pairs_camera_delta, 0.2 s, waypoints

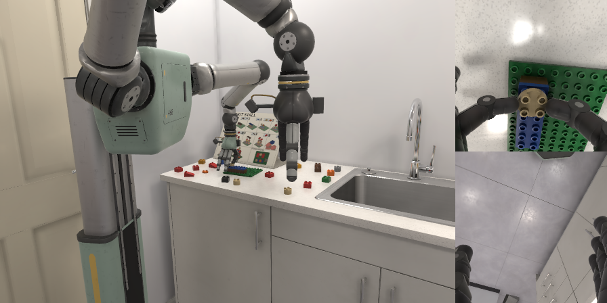R 133 23 683, 3 98 22, 21 -22 95, 126, tips 0 -75 145, 23 74 147, 0 74 147, -23 74 147. L 16 69 1671, 2 98 19, 52 -17 84, 25, tips 0 23 129, 23 -81 144, 0 -19 130, -23 -88 140. Base. Camera 468, -3 -98 -22

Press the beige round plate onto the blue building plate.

R: position x=+0 y=+0 z=+0 rotation rx=+0.1 ry=+0.0 rz=+0.0 | L: position x=+0 y=+3 z=+0 grip=-15 thumb thumb_x=+0 thumb_y=-13 thumb_z=-8 index index_x=+0 index_y=+0 index_z=+0 middle middle_x=+0 middle_y=+19 middle_z=-10 ring ring_x=+0 ring_y=+0 ring_z=+0 | base forward=+0 left=+0 turn_left=+0.0
